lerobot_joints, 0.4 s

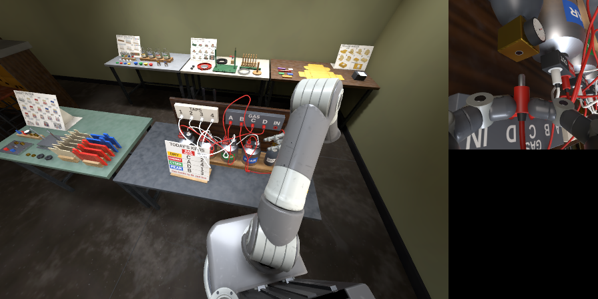R joints 28 42 -28 102 55 81 118, 585 -309 1057, 61 41 -68, -49 87 8, 11, tips 0 -19 158, 30 96 176, 0 14 159, -30 94 176. Torso joints 864. Base. Camera 15 142 1728, 62 -12 -77, -19 -98 0
{"j1.pos": 28.4, "j2.pos": 42.4, "j3.pos": -27.9, "j4.pos": 102.2, "j5.pos": 55.0, "j6.pos": 80.6, "j7.pos": 118.2, "grip.pos": 7, "thumb_x.pos": 0.0, "thumb_y.pos": -19.4, "thumb_z.pos": 158.1, "index_x.pos": 30.3, "index_y.pos": 95.6, "index_z.pos": 175.6, "middle_x.pos": 0.0, "middle_y.pos": 14.4, "middle_z.pos": 159.4, "ring_x.pos": -30.3, "ring_y.pos": 94.4, "ring_z.pos": 176.4, "t1.pos": 863.8, "forward.pos": 0.0, "left.pos": 0.0, "turn_left.pos": 0.0}

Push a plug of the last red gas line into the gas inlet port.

{"j1.pos": 30.5, "j2.pos": 40.8, "j3.pos": -27.6, "j4.pos": 102.8, "j5.pos": 54.9, "j6.pos": 77.6, "j7.pos": 106.9, "grip.pos": 0, "thumb_x.pos": 0.0, "thumb_y.pos": -4.5, "thumb_z.pos": 149.3, "index_x.pos": 30.3, "index_y.pos": 95.2, "index_z.pos": 175.8, "middle_x.pos": 0.0, "middle_y.pos": -7.8, "middle_z.pos": 146.1, "ring_x.pos": -30.3, "ring_y.pos": 95.0, "ring_z.pos": 176.1, "t1.pos": 863.7, "forward.pos": 0.0, "left.pos": 0.0, "turn_left.pos": 0.0}
